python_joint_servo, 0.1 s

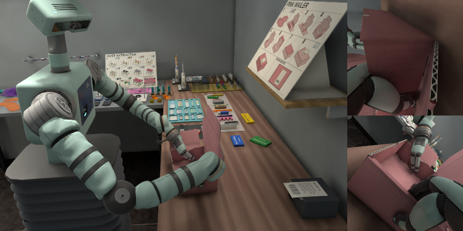R joints 38 31 -28 77 111 -91 -41, 481 -127 33, -1 14 -99, -3 99 14, 15, tips 13 30 103, 19 57 104, 4 58 105. L joints 30 40 -52 106 33 -45 -15, 474 92 13, 66 9 -74, -14 99 0, 0, tips 12 -33 104, 17 -42 105, 4 -43 104. Torso joints 297. Base. Camera 373 -977 688, 3 92 -40, 100 -5 -6
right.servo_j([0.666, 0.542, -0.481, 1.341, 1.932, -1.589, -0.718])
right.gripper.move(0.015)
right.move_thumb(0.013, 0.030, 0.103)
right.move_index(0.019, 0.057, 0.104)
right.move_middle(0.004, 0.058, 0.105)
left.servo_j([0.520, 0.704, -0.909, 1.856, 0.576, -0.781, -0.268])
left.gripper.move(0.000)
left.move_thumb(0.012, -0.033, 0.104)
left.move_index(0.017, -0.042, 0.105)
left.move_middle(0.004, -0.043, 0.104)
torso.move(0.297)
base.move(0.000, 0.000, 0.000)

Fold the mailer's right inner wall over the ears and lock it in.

right.servo_j([0.670, 0.548, -0.484, 1.348, 1.938, -1.596, -0.706])
right.gripper.move(0.000)
right.move_thumb(0.016, 0.052, 0.092)
right.move_index(0.017, 0.039, 0.098)
right.move_middle(0.004, 0.048, 0.102)
left.servo_j([0.516, 0.702, -0.910, 1.849, 0.565, -0.770, -0.274])
left.move_thumb(0.018, -0.064, 0.087)
left.move_index(0.016, -0.018, 0.090)
left.move_middle(0.004, -0.035, 0.100)
